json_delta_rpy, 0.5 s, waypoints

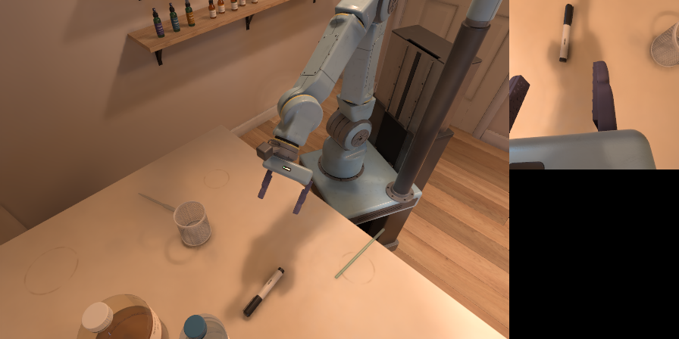R 441 275 203, 59 48 -65, 73 -66 18, 70. Base. Camera 556 674 718, -16 -67 -72, -95 30 -6

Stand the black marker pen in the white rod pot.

{"arm": {"position": {"x": 10.6, "y": 69.9, "z": -155.9}, "rotation": {"roll": 12.7, "pitch": 1.9, "yaw": -13.9}, "grip": 0.56}, "base": {"forward": 0.0, "left": 0.2, "turn_left": 0.0}}
